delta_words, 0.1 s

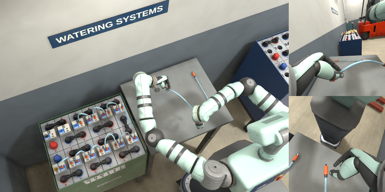R 313 1396 559, 1 72 70, 11 69 -71, 5, tips 12 27 104, 13 51 106, 5 37 62. L 155 1339 707, 47 84 -26, -56 6 -83, 0, tips 12 -32 105, 13 -47 107, 5 -38 52. Base. Camera 2394, 2 90 44, 100 -2 0

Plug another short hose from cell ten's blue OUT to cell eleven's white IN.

R up 4 away 4 tipnear 6 cw 6 tipleft 4 open 1t500500500i500500500m500500500 L tipaway 0t504473488i506528486m500500500 B500500500
